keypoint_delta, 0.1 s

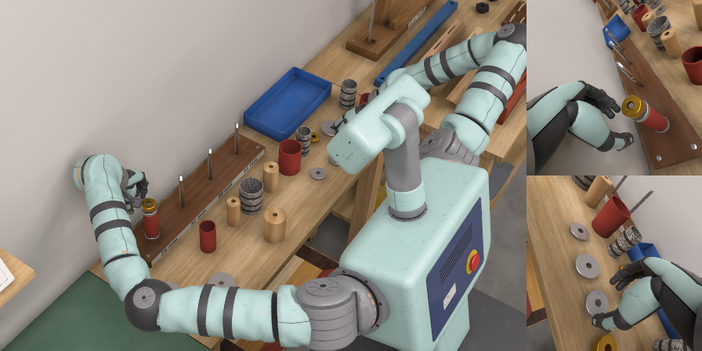R 265 1316 1390, 0 100 0, -100 0 8, 50, tips 12 8 104, 18 70 105, 3 71 105. L -242 1219 1076, 0 100 0, -33 0 -94, 34, tips 12 -16 104, 18 -63 105, 3 -63 105. Base. Camera 1350, 2 72 69, 100 -3 0

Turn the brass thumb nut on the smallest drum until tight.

R501498498504501500495501501t500500500i500500500m500500500 L497499491501499505498499497t501500500i500501500m500500500 B500500500
